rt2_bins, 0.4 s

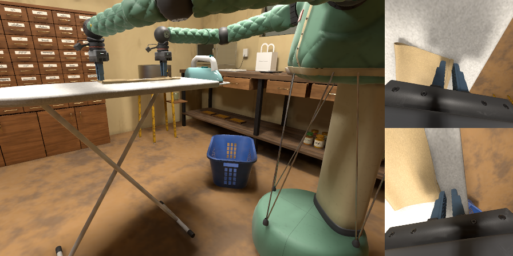R 806 -252 904, 0 0 -100, 72 -69 0, 13. L 1034 33 900, -1 1 -100, 74 -67 -1, 16. Camera 484 985 981, 12 -94 -31, -99 -12 0

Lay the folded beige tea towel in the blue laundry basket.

0 119 135 157 128 128 196 188 125 131 154 128 127 127 191
